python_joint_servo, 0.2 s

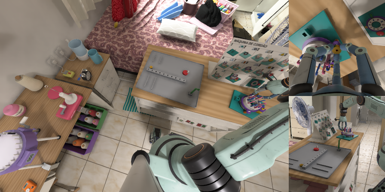R joints 43 62 46 6 66 30, 486 -472 80, 1 0 -100, 25 -97 0, 20, tips 0 -18 146, 16 9 146, -16 9 147. Torso joints 280. Base. Camera 26 225 704, 35 10 -93, 26 -96 0
arm.servo_j([0.755, 1.083, 0.798, 0.109, 1.158, 0.527])
arm.gripper.move(0.020)
arm.move_thumb(0.000, -0.018, 0.146)
arm.move_index(0.016, 0.009, 0.146)
arm.move_middle(-0.016, 0.009, 0.147)
torso.move(0.280)
base.move(0.000, 0.000, 0.000)

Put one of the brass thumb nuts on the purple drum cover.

arm.servo_j([0.756, 1.083, 0.801, 0.109, 1.155, 0.526])
arm.gripper.move(0.005)
arm.move_thumb(0.000, -0.014, 0.145)
arm.move_index(0.011, 0.006, 0.144)
arm.move_middle(-0.011, 0.006, 0.144)
